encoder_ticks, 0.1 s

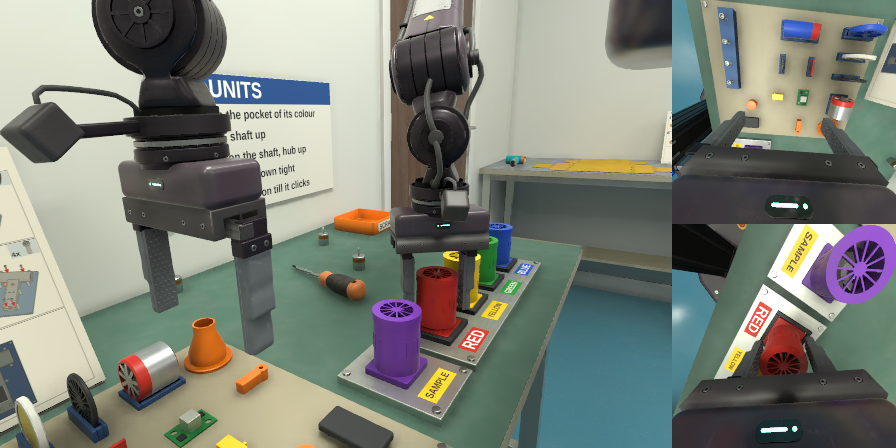R joints 95 0 -129 111 -52 -9 -111, 292 -1 51, 0 -1 -100, 79 61 -1, 60. L joints 106 66 -126 122 -69 -5 53, 369 283 137, 0 0 -100, 100 0 0, 110. Torso joints 799. Base. Camera 111 451 281, 58 -77 -25, -81 -59 -4
3126,2048,583,3315,1455,1951,784,60,3254,2803,620,3441,1264,1986,2649,110,799,0,0,2048

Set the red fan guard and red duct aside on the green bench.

3076,2086,628,3308,1398,1919,1086,60,3254,2804,620,3441,1264,1986,2649,110,799,0,0,2048
